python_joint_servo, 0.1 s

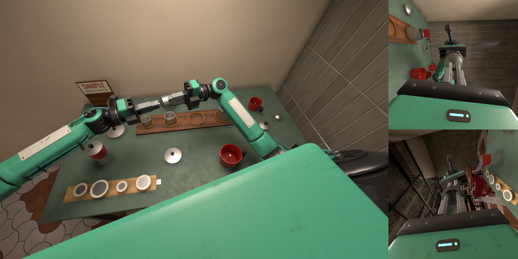R joints 21 25 -17 105 112 -68 29, 541 -81 311, 1 100 1, -1 1 -100, 17. L joints 57 40 -76 104 -23 28 -15, 539 -34 311, 1 -100 1, -20 1 98, 7. Torso joints 785. Base. Camera 123 -26 715, 53 -21 -82, -36 -93 0
right.servo_j([0.371, 0.438, -0.289, 1.830, 1.954, -1.195, 0.499])
right.gripper.move(0.017)
left.servo_j([0.999, 0.693, -1.318, 1.821, -0.402, 0.486, -0.257])
left.gripper.move(0.007)
torso.move(0.785)
base.move(0.000, 0.000, 0.000)

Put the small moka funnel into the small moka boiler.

right.servo_j([0.371, 0.437, -0.290, 1.829, 1.953, -1.194, 0.499])
right.gripper.move(0.024)
left.gripper.move(0.000)
